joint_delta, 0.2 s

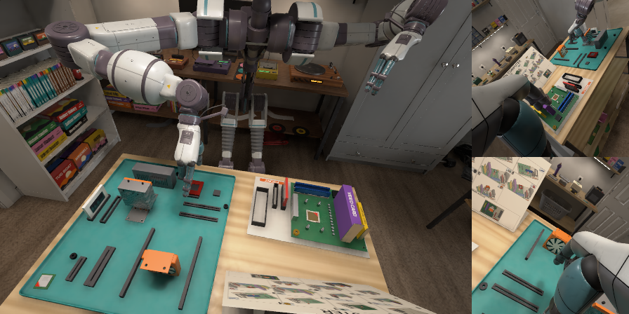R joints 111 63 -100 133 44 -79 88, 606 -222 157, 0 0 -100, 98 -20 0, 81, tips 21 -11 153, 22 127 154, 9 54 92. L joints 121 119 -71 139 119 -74 -17, 331 429 385, 0 -1 -100, -77 64 -1, 119, tips 21 12 152, 34 -127 155, 9 -129 155. Torso joints 477. Base. Camera 1100 -129 694, -74 6 -67, 3 100 7

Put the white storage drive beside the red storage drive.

R511565494489509550441500t500499500i500500500m500500500 L501499503500501498501500t501500500i500498500m500499500 T499 B500500500
